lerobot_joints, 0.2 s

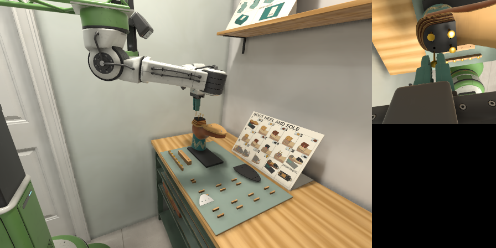R joints 26 80 -88 113 82 -95 87, 798 197 1096, 0 0 -100, 0 -100 0, 10. Torso joints 555. Base. Camera 286 -680 1365, 42 84 -35, 90 -44 2
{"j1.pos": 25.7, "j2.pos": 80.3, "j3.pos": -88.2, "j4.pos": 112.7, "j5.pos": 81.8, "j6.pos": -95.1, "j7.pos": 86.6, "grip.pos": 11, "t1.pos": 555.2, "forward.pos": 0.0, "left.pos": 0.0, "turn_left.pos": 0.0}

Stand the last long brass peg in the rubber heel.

{"j1.pos": 25.9, "j2.pos": 80.0, "j3.pos": -88.6, "j4.pos": 112.7, "j5.pos": 81.4, "j6.pos": -95.0, "j7.pos": 86.6, "grip.pos": 5, "t1.pos": 555.1, "forward.pos": 0.1, "left.pos": 0.0, "turn_left.pos": 0.0}
